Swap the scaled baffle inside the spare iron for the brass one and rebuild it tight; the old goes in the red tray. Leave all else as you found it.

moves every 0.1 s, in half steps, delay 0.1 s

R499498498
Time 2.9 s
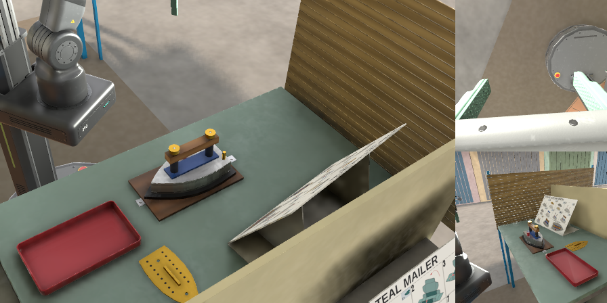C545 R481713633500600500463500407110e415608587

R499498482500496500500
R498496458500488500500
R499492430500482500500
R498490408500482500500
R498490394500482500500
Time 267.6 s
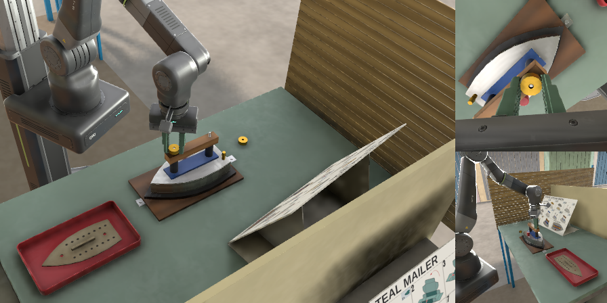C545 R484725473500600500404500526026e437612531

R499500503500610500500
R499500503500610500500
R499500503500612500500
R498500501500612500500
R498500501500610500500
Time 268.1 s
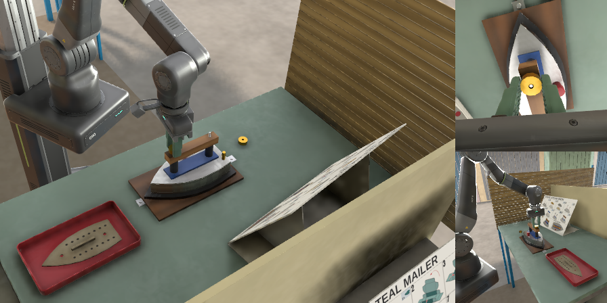C545 R484725473500600500474500596026e437612531

R498500501500610500500
R499500503500604500500
R499500503500566500500
R498500501500524500500
hold
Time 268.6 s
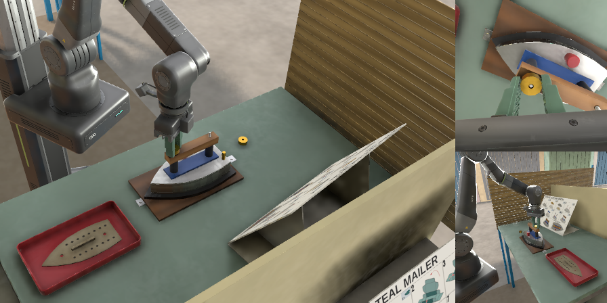C545 R484725473500600500542500591026e437612531

hold
R498500501500500500511
hold
hold
hold
R501498502500476500500
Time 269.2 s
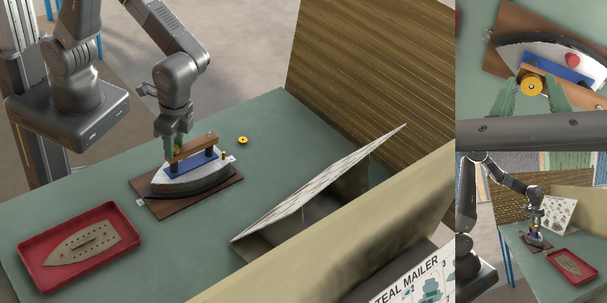C545 R484726473500600500543500590037e437612531

R501498502500432500500
R499498503500400500500
R498498501500390500500
R498498501499388498500
R498500501500388500500
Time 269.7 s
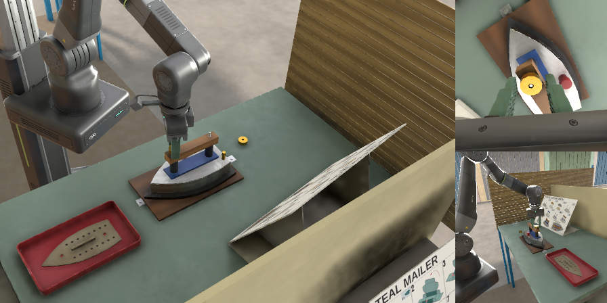C545 R484725473500600500460500592037e437612531

R498500501500388500500
R499498503500390500500
R498498501500390500500
R498498501500388500500
R498500501500388500500
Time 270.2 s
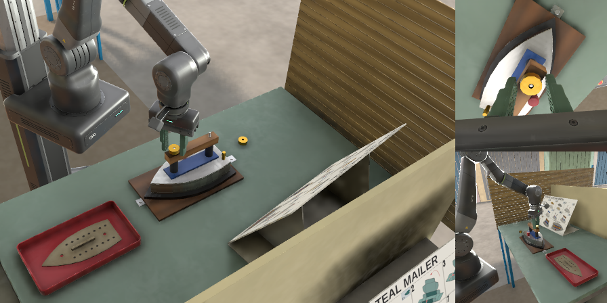C545 R484725473500600500401500512037e437612531

R499498503500390500500
R499498503500390500500
R498498501500390500500
R498500501500388500500
R498500501500388500500
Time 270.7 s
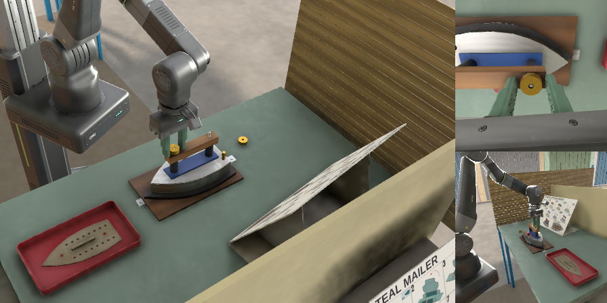C545 R484725473500600500439500421037e437612531

R499498503500390500500
R499498503500390500500
R498498501500388500500
R498500501500388500500
R498500501500390500500
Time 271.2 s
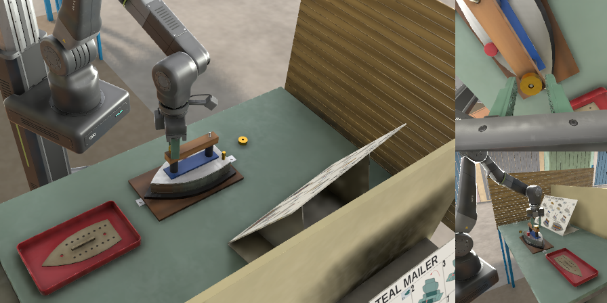C545 R484725473500600500538500407037e437612531

R499498503499390498500
R499498503499388498500
R498498501500388500500
R498500501498390501500
R498500501500390500500
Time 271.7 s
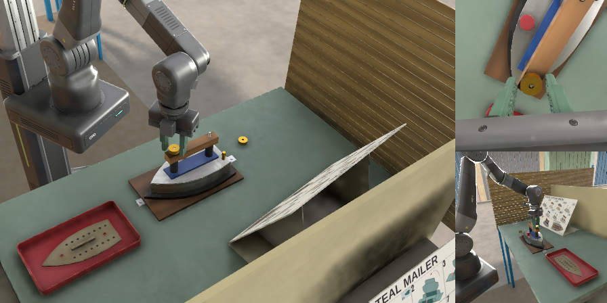C545 R484726473500600500599500485037e437612531

R499498503500388500500
R500498500500388500500
R499498503499414498500
R498498501499458498500
hold
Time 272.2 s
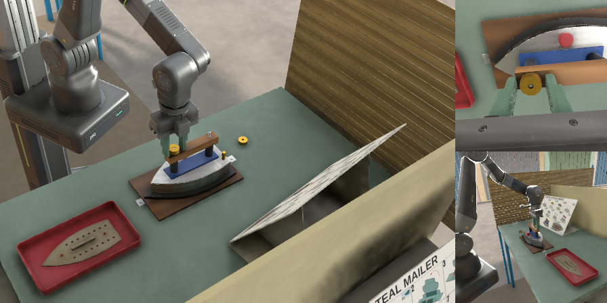C545 R484725473500600500579500561037e437612531

hold
hold
R499500503500500500463
hold
hold
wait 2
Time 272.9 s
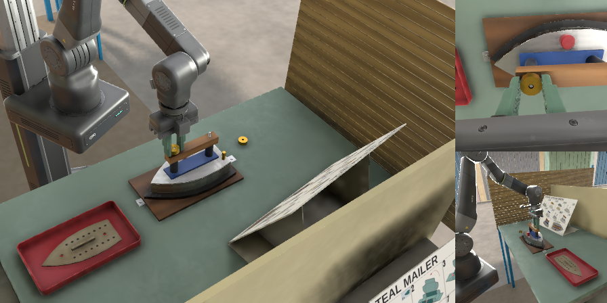C545 R484726473500600500579500562026e437612531

hold
R498498501500526500500
R498498501500570500500
R498498501500600500500
R498498501500610500500
R498498501500610500500
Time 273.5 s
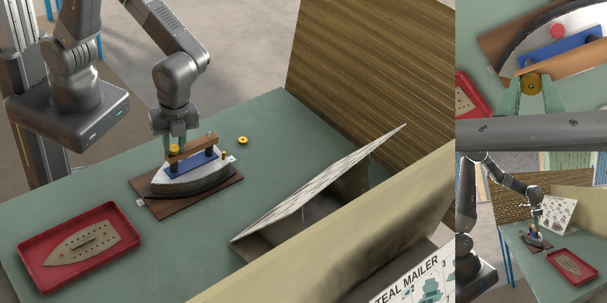C545 R484726473500600500599500512026e437612531

R498498501500610500500
R498498501500612500500
R498498501500612500500
R498498501500610500500
R498498501500610500500
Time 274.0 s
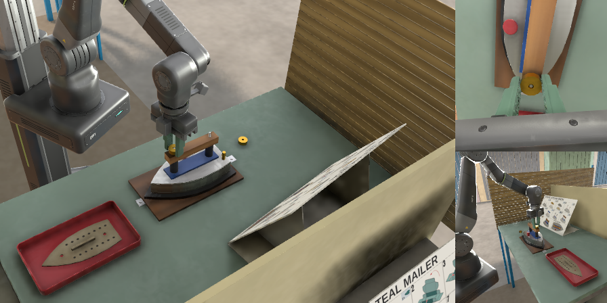C545 R484726473500600500561500421026e437612531

R498498501500612500500
R498498501500612500500
R498498501500612500500
R498498501500612500500
R498498501500610500500
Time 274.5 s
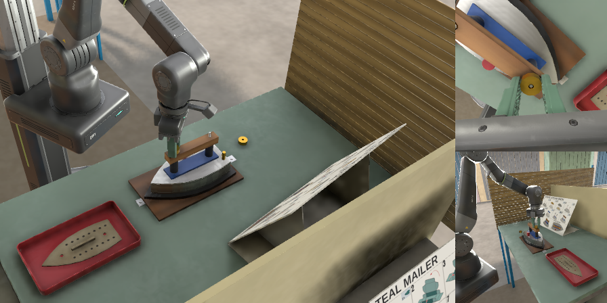C545 R484726473500600500462500407026e437612531

R498498501500610500500
R498498501500612500500
R498498501500612500500
R498498501500610500500
R498498501500610500500
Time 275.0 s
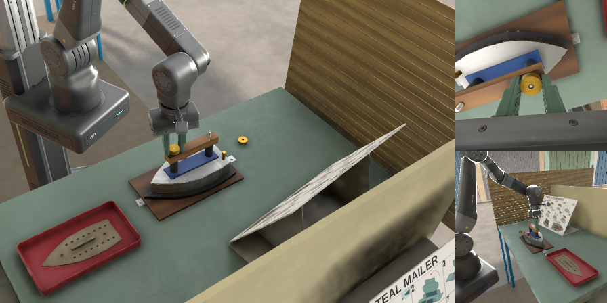C545 R484726473500600500401500485026e437612531

R498498501500612500500
R498500501500612500500
R498500501500612500500
R498500501500610500500
R498500501500610500500
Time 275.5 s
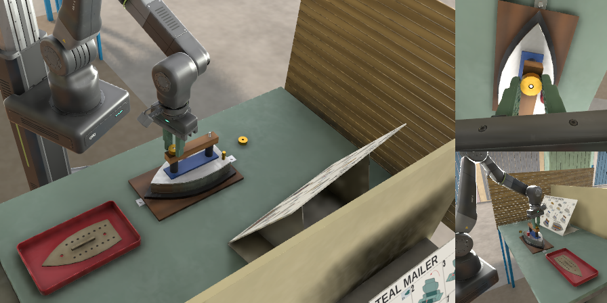C545 R484726473500600500437500578026e437612531

R498500501500612500500
R498500501500612500500
R498500501500612500500
R498500501501586502500
R498500501501542502500
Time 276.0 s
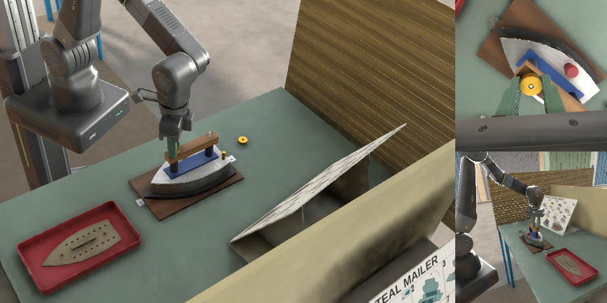C545 R484726473500600500533500594026e437612531

hold
hold
R498500501500500500511
hold
hold
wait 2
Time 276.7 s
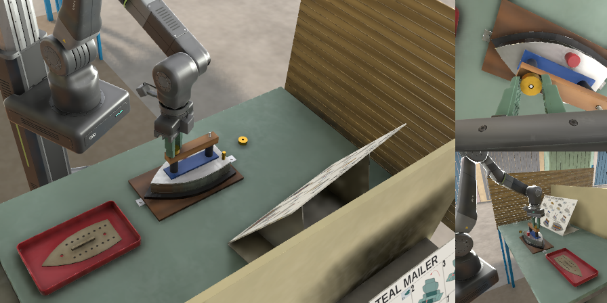C545 R484726473500600500543500590037e437612531

hold
R499498503499492498500
R499498503499454498500
R499498503500412500500
R498498501500392500500
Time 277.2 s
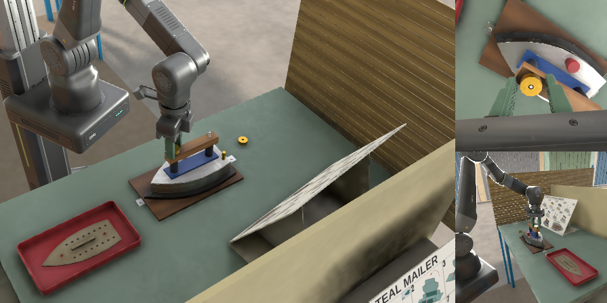C545 R484726473500600500510500599037e437612531

R498498501500390500500
R498498501500390500500
R499498503500388500500
R498500501500388500500
R498500501500388500500
